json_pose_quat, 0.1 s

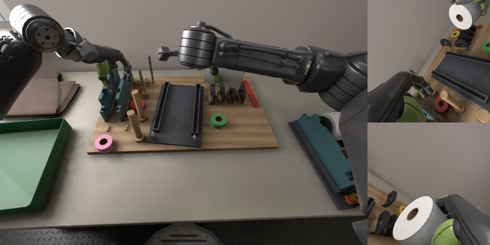R 553 -118 229, 21 -39 -89, 89 -29 34, 84, tips 15 -2 124, 21 97 126, 4 97 125, -12 98 121, -28 94 107. L 522 195 204, 1 -4 -100, -85 53 -3, 46, tips 15 -16 124, 24 -77 126, 6 -77 125, -10 -40 66, -21 -39 60. Base. Head 0 52. Camera 99 1 545, 62 0 -79, 0 -100 0
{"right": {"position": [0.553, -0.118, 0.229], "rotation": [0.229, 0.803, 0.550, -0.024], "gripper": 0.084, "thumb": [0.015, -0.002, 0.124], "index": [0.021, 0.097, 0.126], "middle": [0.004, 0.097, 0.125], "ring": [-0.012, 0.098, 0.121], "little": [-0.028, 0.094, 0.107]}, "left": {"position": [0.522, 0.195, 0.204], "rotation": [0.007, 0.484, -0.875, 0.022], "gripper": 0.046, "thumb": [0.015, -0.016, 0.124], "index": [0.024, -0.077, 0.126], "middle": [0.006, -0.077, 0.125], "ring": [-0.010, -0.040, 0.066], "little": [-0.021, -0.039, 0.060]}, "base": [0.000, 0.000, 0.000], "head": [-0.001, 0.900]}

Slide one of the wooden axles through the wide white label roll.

{"right": {"position": [0.552, -0.118, 0.230], "rotation": [0.230, 0.803, 0.550, -0.024], "gripper": 0.069, "thumb": [0.013, 0.033, 0.122], "index": [0.020, 0.082, 0.127], "middle": [0.004, 0.087, 0.125], "ring": [-0.013, 0.092, 0.122], "little": [-0.028, 0.095, 0.108]}, "left": {"position": [0.530, 0.165, 0.194], "rotation": [0.002, 0.511, -0.860, 0.004], "gripper": 0.041, "thumb": [0.015, -0.019, 0.124], "index": [0.024, -0.074, 0.125], "middle": [0.007, -0.075, 0.125], "little": [-0.021, -0.039, 0.059]}}
